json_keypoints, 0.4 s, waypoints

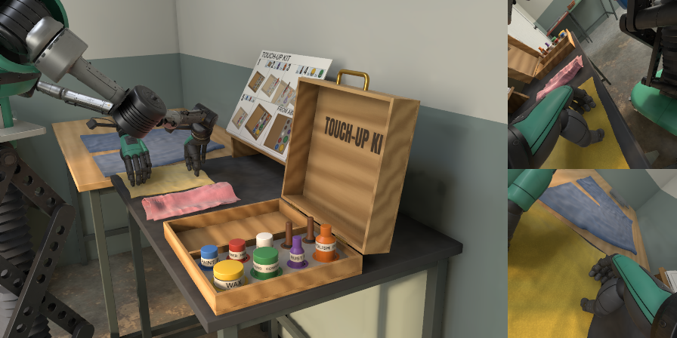R 537 -101 17, 0 1 -100, 43 90 1, 45, tips 15 16 124, 21 77 125, 4 77 125, -12 77 121, -28 80 109. L 361 -15 17, -1 -3 -100, 39 92 -3, 45, tips 15 -17 125, 21 -77 125, 4 -77 125, -13 -77 122, -28 -79 109. Base. Camera -451 -1261 509, 70 64 -31, 66 -75 -3
{"right": {"points": [536.4, -102.1, 137.3, 522.8, -130.0, 16.9, 551.0, -71.0, 17.8], "thumb": [14.8, 16.5, 124.2], "index": [21.1, 77.0, 125.2], "middle": [3.7, 76.7, 125.1], "ring": [-12.4, 77.4, 121.4], "little": [-27.5, 79.7, 109.1]}, "left": {"points": [362.7, -12.3, 136.5, 374.2, 14.8, 15.7, 348.6, -45.4, 17.4], "thumb": [15.1, -16.7, 124.6], "index": [20.8, -77.1, 125.2], "middle": [4.3, -77.0, 125.4], "ring": [-12.6, -77.2, 121.9], "little": [-27.8, -79.2, 109.1]}, "base": [0.0, 0.0, 0.000]}

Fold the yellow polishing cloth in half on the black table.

{"right": {"points": [536.6, -101.8, 134.6, 523.0, -129.9, 14.2, 551.2, -71.0, 15.0], "thumb": [14.9, 16.4, 124.3], "index": [21.2, 77.3, 125.0], "middle": [3.6, 77.5, 124.9], "ring": [-12.3, 77.6, 121.3], "little": [-27.4, 79.7, 109.1]}, "left": {"points": [362.9, -11.8, 133.7, 374.4, 15.4, 12.9, 348.8, -45.0, 14.6], "thumb": [15.2, -16.8, 124.6], "index": [20.8, -77.2, 125.0], "middle": [4.3, -77.5, 125.3], "ring": [-12.5, -77.3, 121.9], "little": [-27.9, -79.9, 109.9]}, "base": [0.0, 0.1, 0.000]}
